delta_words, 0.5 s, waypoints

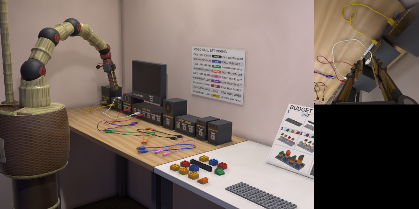R -306 473 2721, 22 97 -5, 25 -1 97, 37. Base. Camera 1451, 0 21 98, 100 0 0

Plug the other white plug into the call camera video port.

R right 22 down 4 away 8 tipaway 1 cw 19 tipleft 2 open 1 B500500500
